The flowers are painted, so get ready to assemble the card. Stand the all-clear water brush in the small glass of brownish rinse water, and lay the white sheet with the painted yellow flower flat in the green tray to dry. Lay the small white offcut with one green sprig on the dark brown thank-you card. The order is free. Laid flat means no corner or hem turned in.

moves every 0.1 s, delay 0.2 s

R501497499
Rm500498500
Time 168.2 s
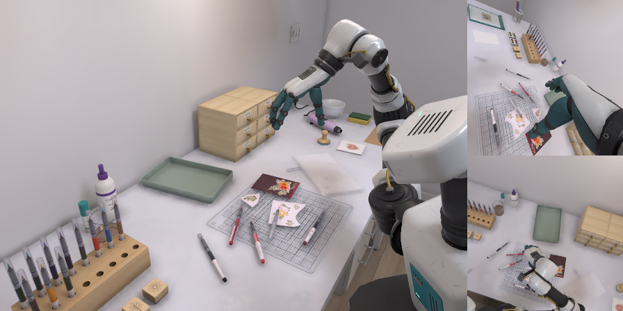C528 R539580446500600500402500481096t515488623i521606624m504606625r487607622l472604602e614587479

Ri498500500m500481499r500489501l500498501
R501498498i496500500m500456485r500458494l502476507
Ri495500500m502446462r502437467l506446496
Rm502461457r503451448l507440468
Ri498500500m502484470l505463455
Rl501490466
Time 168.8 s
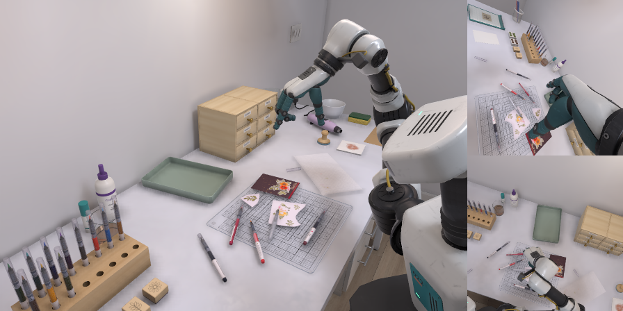C528 R539580446500600500402500481073t515488623i516604624m505547590r489542589l477548596e614587479

Rm500499494
Rt500501500i500499500m500500496r500501495l500501494
R500497497501501500500t500512501i500489501m500500497
R497496495501503500500t500515501i500487501
R494495492502505500500t500513498i500485494
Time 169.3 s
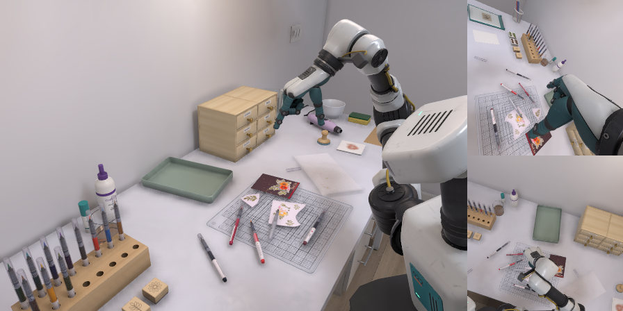C528 R539580446500600500402500482066t515492624i515601625m506544575r490540567l478539560e615586478

R492495489502506500500t500511492i500486486
R492495490502506500500t501512484i501487484
R494496492502505501500t501510485i501490489
R497497495t500511490i501490496
Rt501511496
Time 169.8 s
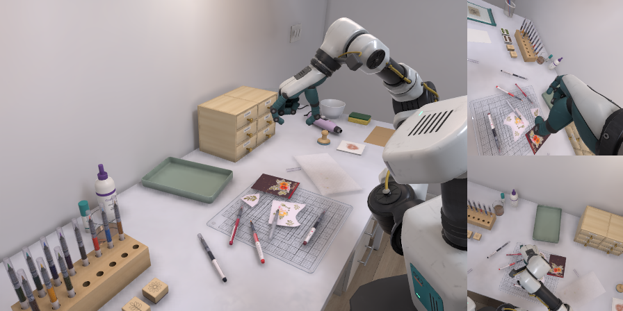C528 R535579442500600504400501492031t517514610i516576608m506544574r490540566l479539560e623572468

Rt501507499i501495500
Rt500502500i500496500
hold
Rt499500500
Rt500503500
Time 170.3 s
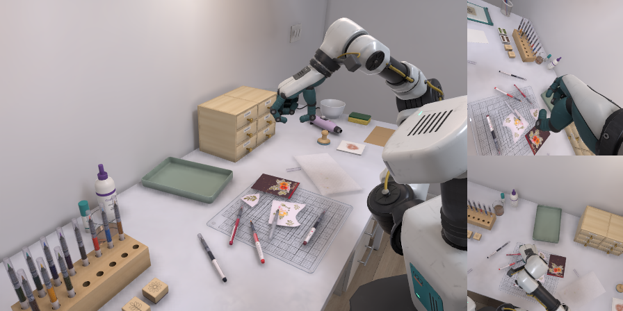C528 R535579442500600504400500492017t517523606i517568608m506544574r490540566l479539560e623572467

R502496498t500500499i500498499
R503495498t501503500i500500499
R503496498500501500500t501502499i501497499m500500499r500500499l500501499
Rt501505499i501495498m500500497r500500497l501500497
Rt500499500i500501500m500500501r499500500l501500500
Rt500499501i499503501r500500501l500500501
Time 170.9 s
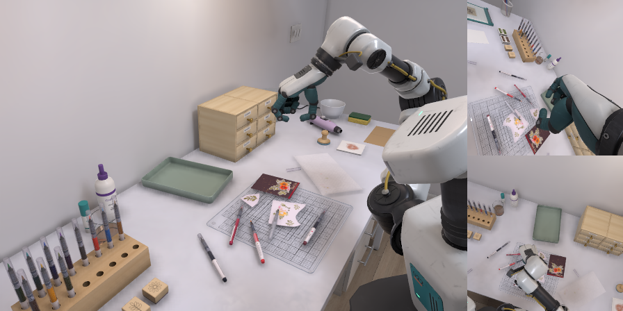C528 R535578441500600504400500493011t517527605i518564606m506544573r490540565l479539558e625571466

R501496499t500499501m500500502
R502492499e499497505
R504486499500500501500e500491508
R504479499e500484510
R503476499e500477508
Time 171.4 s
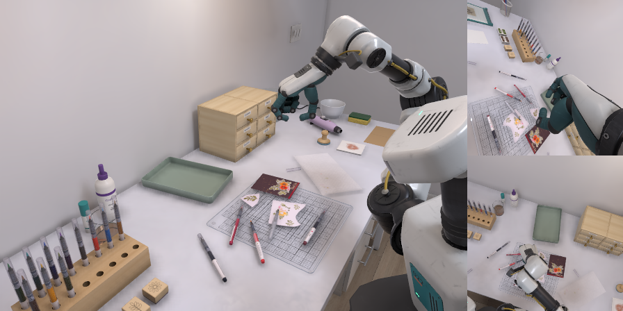C528 R535576442500600504400500493013t517527606i517567607m506543575r490540566l478539559e626568466

R502472499e503470503
R501473498e502472503
R501474498e501474506
R501476498e499477509
R500476498e500476508
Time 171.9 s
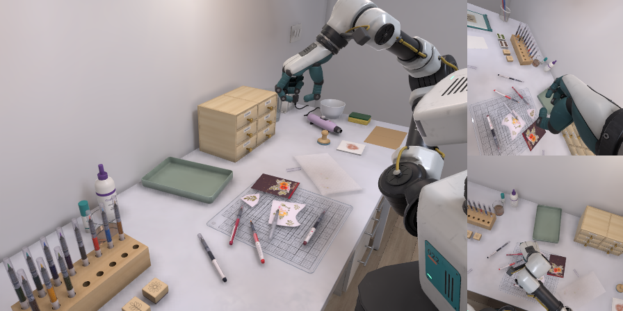C528 R537563442499600504400500493013t517527606i517567607m506543575r490540566l478539559e628551466

R500476498e499476507
R500477498e499477508
R500478498e499478508
R500477498e500477506
R500477498e500477506
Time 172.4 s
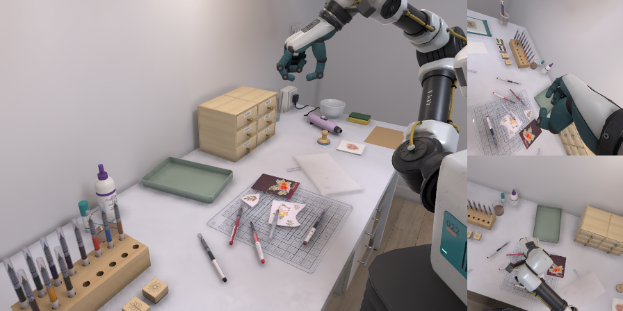C528 R537551442499600504400499493013t517527606i517567607m506543575r490540566l478539559e629536468

R500476498e500476505
R499477498e499477506
R499477498e499477505
R499477498e499476504
R499477498e499476503
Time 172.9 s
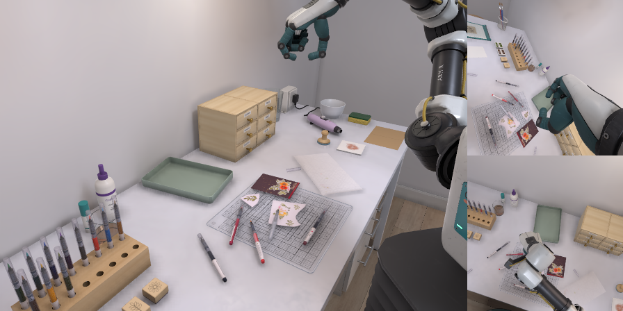C528 R536540442499600504400500493013t517527606i517567607m506543575r490540566l478539559e631521468

R498479498e498477504
R498482498e496482508
R498487498e494490513
R498493498500500499500e494496510
hold
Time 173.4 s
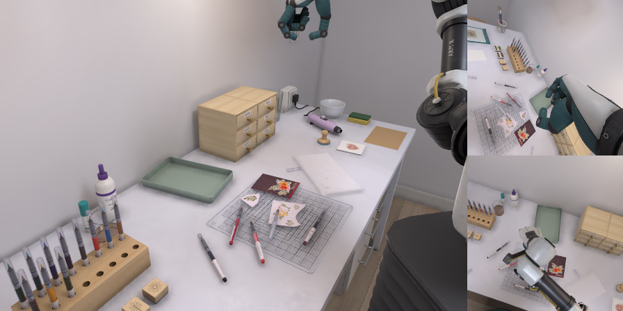C528 R536529441499600504400500493013t517527606i517567607m506543575r490540566l478539559e631509470

R499499498
hold
hold
hold
hold
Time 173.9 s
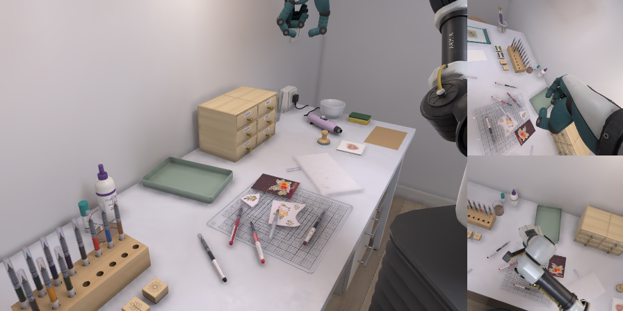C528 R535529441501600504400501493013t517527606i517567607m506543575r490540566l478539559e630508470

R498499498
R495502497500499500500
R492505496500498499500
R489508496500498499500
R487511495499498499500
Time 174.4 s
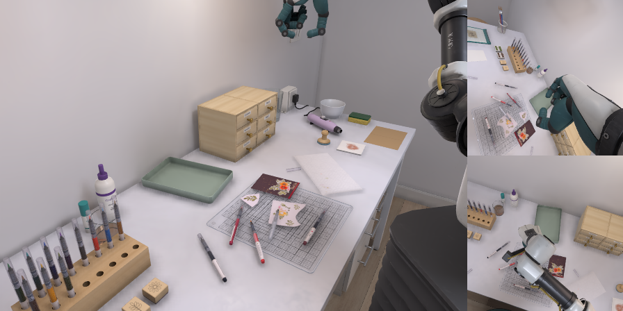C528 R533531441501600504400501491013t517527606i517567607m506543575r490540566l478539559e628508471

R484514494499497499500
R482517494499496498500
R480521492499496498500
R479524490498495498500
R479528488497495498500
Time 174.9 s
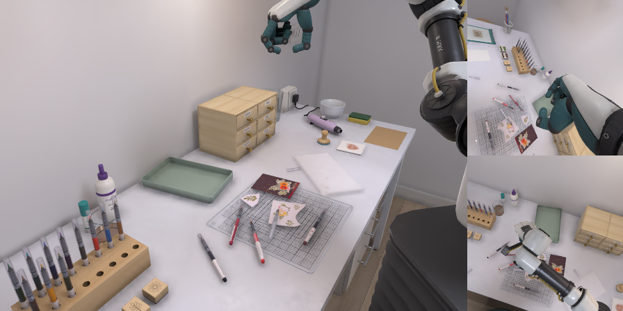C528 R524542438504600502401504485013t517527606i517567607m506543575r490540566l478539559e618511476

R478531487496495498500
R479535485496495497500
R480539483495495497500
R482541481495495498500
R483544479493495498500
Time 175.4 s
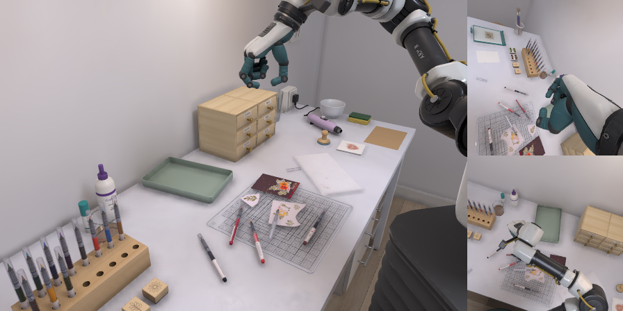C528 R513561431510599494404508475013t517527606i517567607m506543575r490540566l478539559e602521482

R486547478492495498500
R489548476491495497500
R493549474491496497500
R498549472490497498500e483550503
R502550471488498498500e486568504
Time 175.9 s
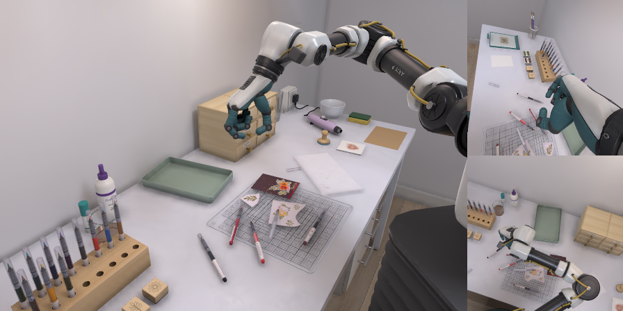C528 R508588419517597480407509465013t517527606i517567607m506543575r490540566l478539559e589540486

R505549472488499497500
R509548472488500497500e502557497
R509543475489501499500e508556495
R505534484494502503500e512553492
R497528497501503507500e512551488
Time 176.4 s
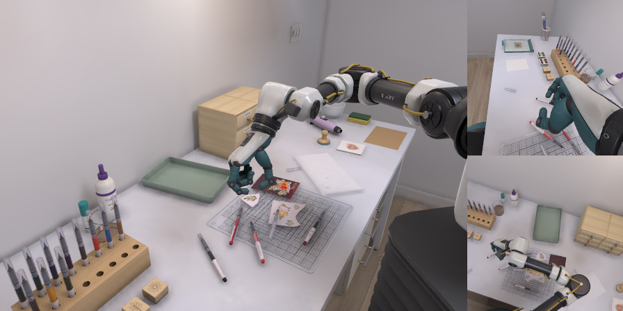C528 R512613405520589460407504463013t517527606i517567607m506543575r490540566l478539559e587573486

R489521507506505509500e511548485
R487519512508507510500e511546483
R488519513509508509500e513544479
R491518513510509508500e513542477
R493518513509510507500e513540475
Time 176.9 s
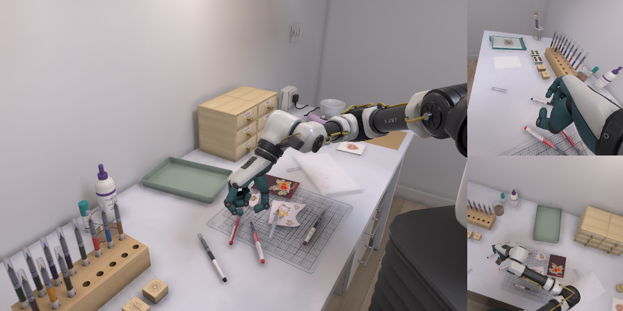C528 R506624410503595468404494472013t517527606i517567607m506543575r490540566l478539559e593600477

R496517514509511505500
R499516514509512504500
R502516514510512503500
R504515514510512501500
R507513514510512500500
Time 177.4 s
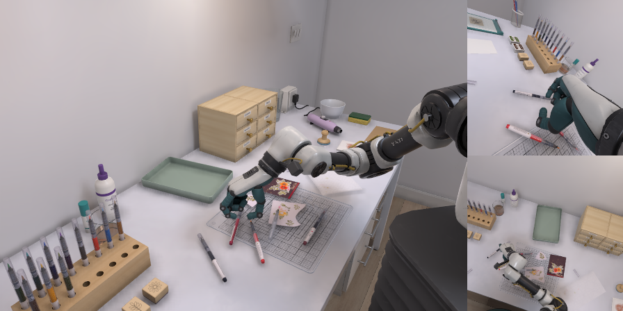C528 R504635419489598486401488493013t517527606i517567607m506543575r490540566l478539559e600620461

R510512513509512500500
R512511512509512499500
R514510511509512498500
R515509510508511497500
R517508508507511496500
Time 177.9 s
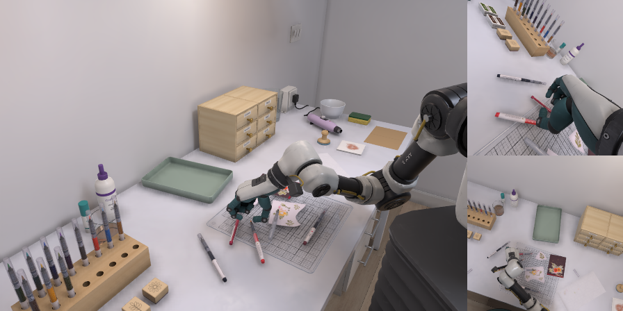C528 R510642427490599504401490513013t517527606i517567607m506543575r490540566l478539559e607632443

R517507507506510496500
R517506505506509496500
R516505504505508496500
R515504502504508496500
R514503502504507496500
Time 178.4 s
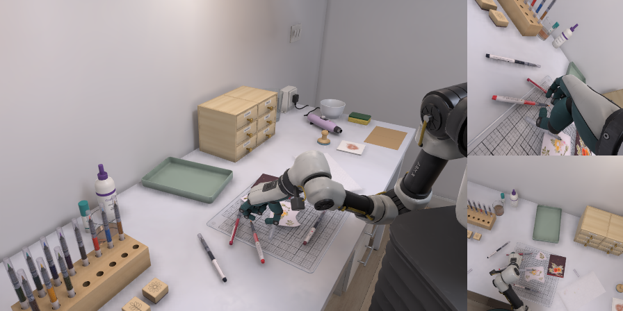C528 R518646431498599514404494528013t517527606i517567607m506543575r490540566l478539559e612637430

R512502501503506496500
R510502500502505497500
R508501499502503498500
R506500499502502498500
hold
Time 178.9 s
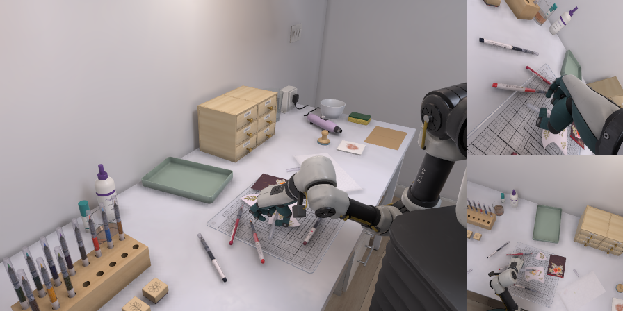C528 R525648432506598520407498538013t517527606i517567607m506543575r490540566l478539559e614639421

hold
hold
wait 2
R500499500
hold
hold
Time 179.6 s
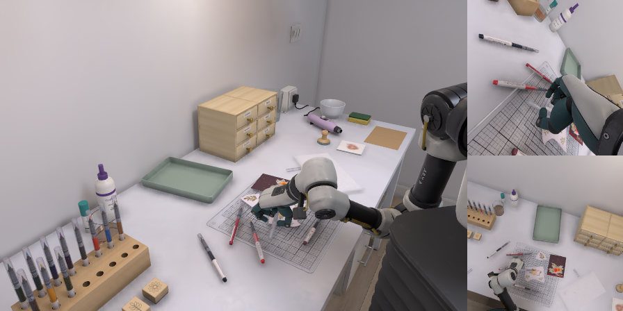C528 R525648432507598520408498538013t517527606i517567607m506543575r490540566l478539559e614639421

R500499499
R500503499
R501507499
R501512498500501500500
R501514498
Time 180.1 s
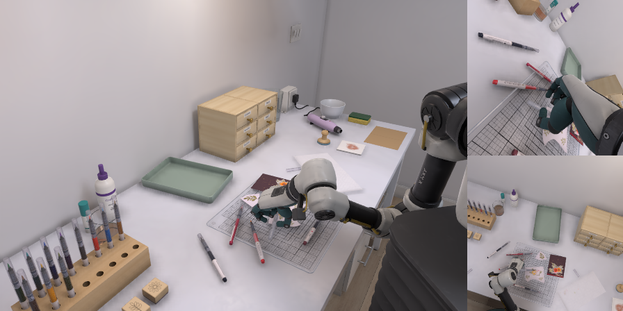C528 R525650432507598520408499538013t517527606i517567607m506543575r490540566l478539559e615639421

R501514499
R501513499
R500511499
R500509499
R501507499
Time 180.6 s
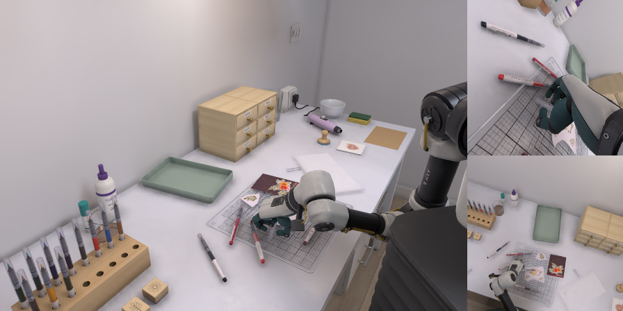C528 R525658432507598520408499539013t517527606i517567607m506543575r490540566l478539559e619639420

R500504499
hold
hold
Rt500505500i500496501
R500500499500500500500
Ri500496501
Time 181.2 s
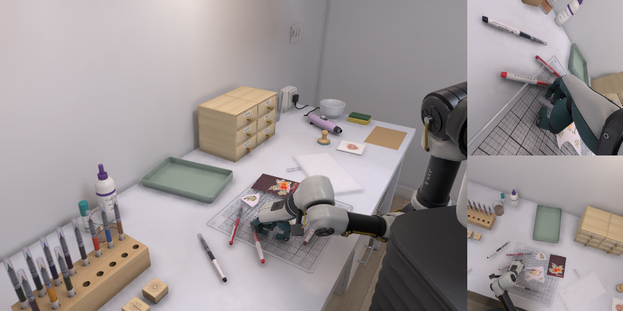C528 R525660432507598520408498539013t517527606i517567607m506543575r490540566l478539559e620639420

Ri500495500
Rt500501500
Rt500498500i500496500
Rt500496500i500496501
Ri500496501
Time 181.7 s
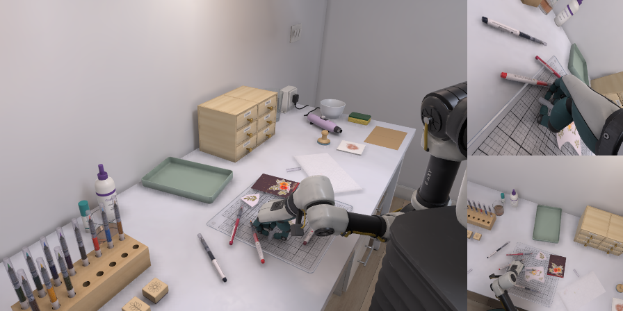C528 R525660432506598520408498539004t517532606i518560607m506543574r490540566l478539559e620639420

Ri500496501
Ri500496501
Ri500496500
Ri500500501
Rt500503499i500499499m500500499r500500499l500500499
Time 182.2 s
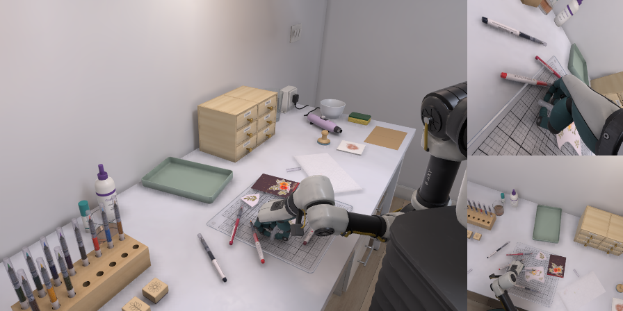C528 R525660432506598520408498539005t517528606i519554607m506543574r490540566l478539559e620639420

Rt501506498i501497498m500500497r500500497l501500497
hold
Rm500500497r500500497l501501497
Rt499502499m500500497r500500497
Ri500495498m500500497r500500497l500500498
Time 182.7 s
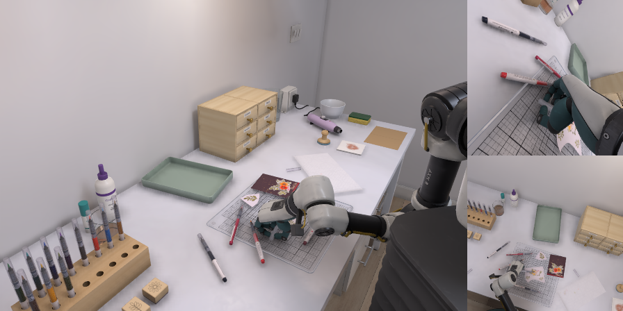C528 R525660432506598520408498539002t518532606i519554607m506543572r490540563l479539557e620639420

Rm500500497r500500497l500500498
R500499499
R501496500m500500497r500501497l500501498
R500491500
R499483499t500500499i501496498m500500497
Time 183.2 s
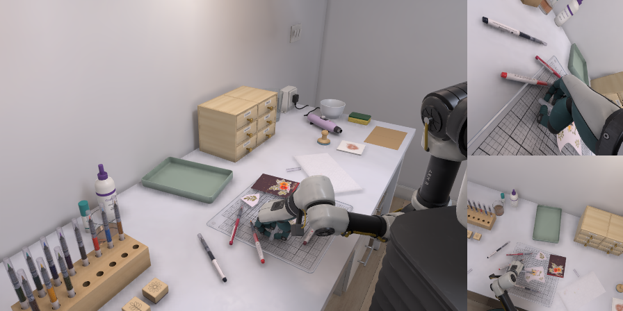C528 R525659432507598520408498539002t518532606i519555608m506544567r490540559l479540553e620639420

R495475498498501501500t500499500i501497499m500501499r499501500
R489469499496501503500m500501501r499501501l500500501
R479468500493501505500t499500500m500500503r500500502l500500502
R470471500489502507500i500497498r500500502
R465474499486503509500
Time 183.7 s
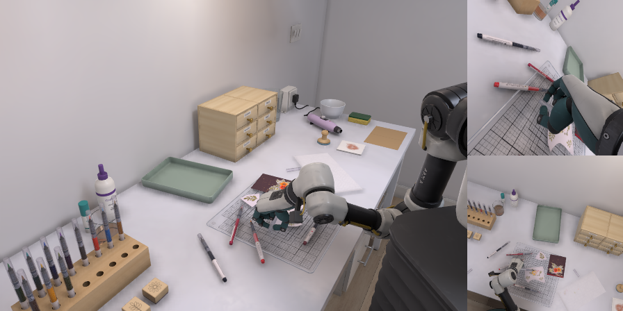C528 R520647432503599514409497540003t518531606i519554608m506544566r490542559l478541553e610639425

R463476499486503510500
R462477499486503510500
R463478499485503510500
R463479498485503510500t500502499
R463480499486503510500i501496498m500500499r500500499l501500499
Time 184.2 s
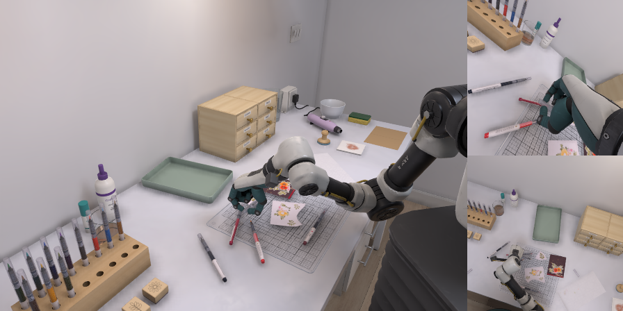C528 R502636431488599490411494546003t517531607i519554608m506544567r490542560l478541554e595630445

R462479499486503510500t500503498m500501498r500501498
R462479499485503510500i501495497l500501498
R462480498485503511500m500501498r500501498
R463482499486503511500m500500498r500501498l500501498
R463482499486503510500m500500498
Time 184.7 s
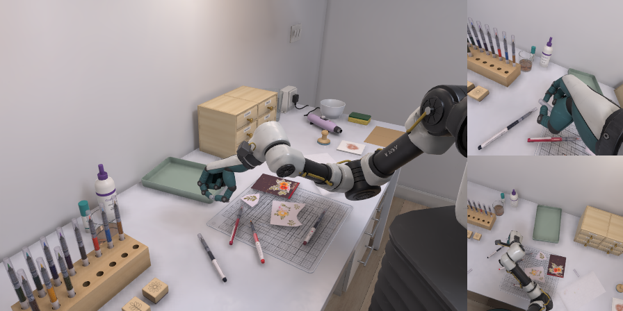C528 R478624429468587463416492553002t518532606i519554608m506545565r490542558l478542552e584624451

R462482498486503510500
R462483498486504511500
R463484498485504511500
R463485498486503510500
R463485498486503510500
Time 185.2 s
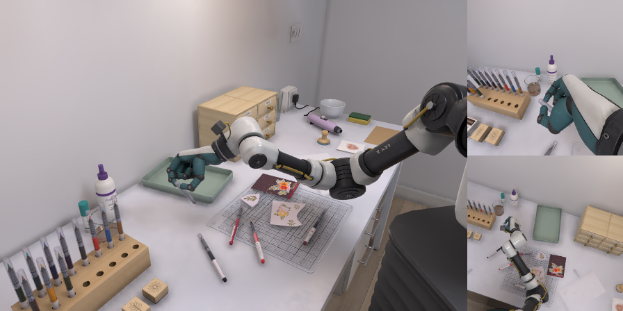C528 R459616428453570446420493560002t518532606i519554608m506545563r490543556l478542551e573622446

R462486498486503510500
R463486497486504510500
R463487497486504510500
R462487497486503510500
R463488497486503510500
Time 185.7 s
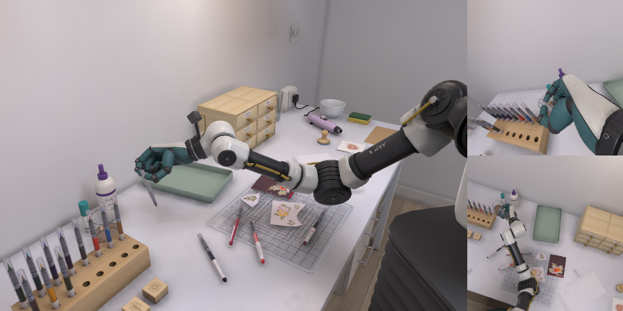C528 R438608427440544433425496566002t518532606i519554608m506545563r490543556l478542551e559619436

R465489497486504510500
R471491497489503508500
R478493497492502506500
R488495498495502504500
R496497498t499500500
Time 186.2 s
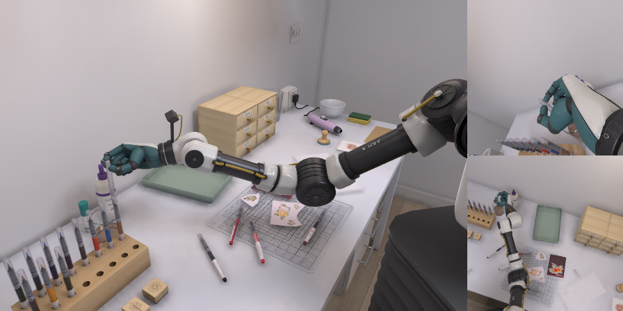C528 R419601426432517429428501569002t518532606i519554608m506545563r490543556l478542551e547610427

Rt499499500i500497498m500500501r500500501l500499501
Rm500499503r500499502l501499502
Ri501497498r500499503l501499502
Rm500500503l501499502
hold
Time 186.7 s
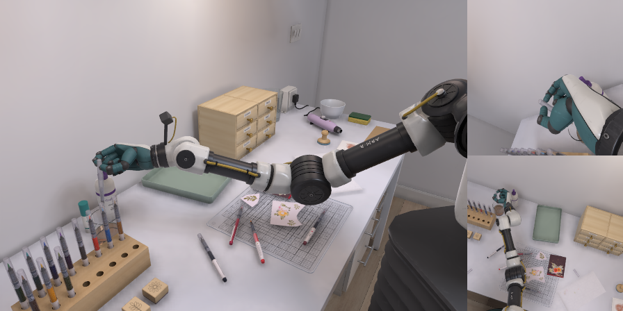C528 R416601426430513429429501570003t517531606i519554608m506544565r490542558l479541552e546609426

R502497499
hold
hold
R502498499
hold
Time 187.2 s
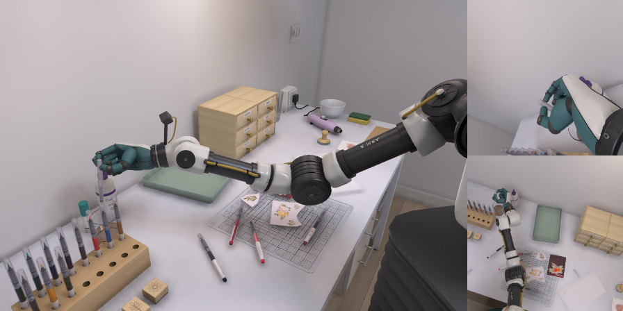C528 R416601426430513429429501570004t517530606i519554607m506544567r490542560l479540554e546609426

R502499499
R502504499
R503512499
R503521499
R504527500
R504529500
R504529500
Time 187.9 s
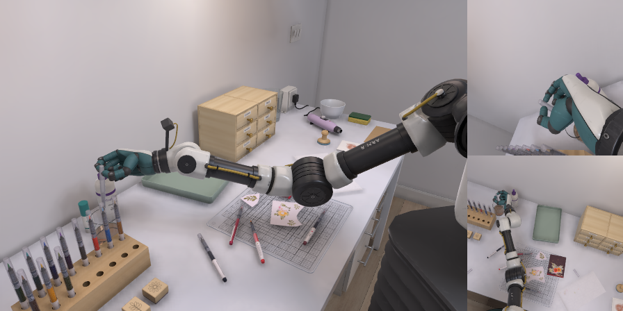C528 R417610426430513429429501570004t517530606i519554607m506544567r490542560l479540554e547611426

R504524500
R504519500
R503515499
R503511499
R502507499
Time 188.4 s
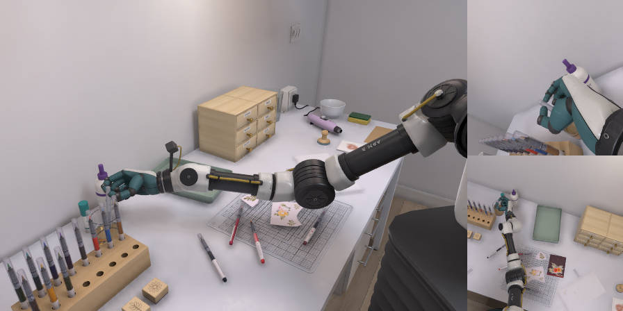C528 R418623426430513430429501570004t517530606i519554607m506544567r490542560l479540554e548612426

R502504499
R502500499
hold
hold
R502497499
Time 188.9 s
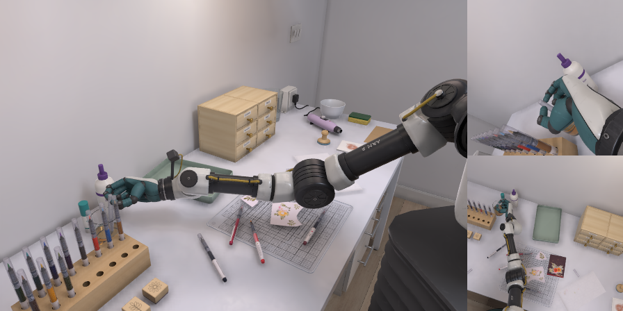C528 R418627426430513430429501570004t517530606i519554607m506544567r490542560l479540554e548612426

hold
hold
hold
R502496499
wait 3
Rt501500500i500499499
Rt500501500i500499500
Rt500498500i500502500
